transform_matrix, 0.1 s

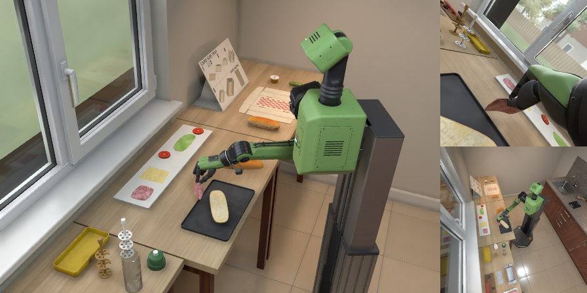R 440 -275 113, 37 -12 -92, 93 0 37, 0, tips 15 37 125, 17 52 126, 6 44 69, -10 41 61. Base. Camera 471 1254 1281, -6 -83 -55, -100 6 2
matrix: 0.041 0.930 0.366 0.440 0.993 0.003 -0.119 -0.275 -0.112 0.368 -0.923 0.113; gripper: 0.000; thumb: 0.015 0.037 0.125; index: 0.017 0.052 0.126; middle: 0.006 0.044 0.069; ring: -0.010 0.041 0.061
base: 0.000 0.000 0.000

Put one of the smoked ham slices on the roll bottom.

matrix: -0.041 0.931 0.362 0.398 0.992 0.081 -0.095 -0.272 -0.118 0.355 -0.927 0.106; thumb: 0.015 0.044 0.123; index: 0.018 0.045 0.124
